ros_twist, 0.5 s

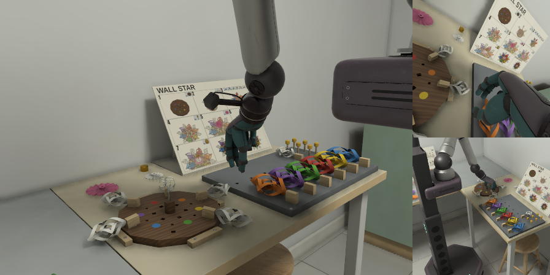R 435 41 88, -1 -2 -100, 91 -41 0, 24, tips 15 27 124, 24 66 125, 7 67 125, -10 40 66, -21 39 60. Base. Camera -92 581 339, 74 -62 -24, -65 -76 -3

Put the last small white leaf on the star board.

twist: {linear: {x: 0.049, y: -0.187, z: 0.002}, angular: {x: -0.01, y: -0.02, z: 1.02}}
gripper: {position: 0.024}
thumb: {thumb_x: 0.000, thumb_y: 0.000, thumb_z: 0.000}
index: {index_x: 0.000, index_y: 0.000, index_z: 0.000}
middle: {middle_x: 0.000, middle_y: 0.000, middle_z: 0.000}
ring: {ring_x: 0.000, ring_y: 0.000, ring_z: 0.000}
little: {little_x: 0.000, little_y: 0.000, little_z: 0.000}
cmd_vel: {linear: {x: 0.000, y: 0.000}, angular: {z: 0.000}}
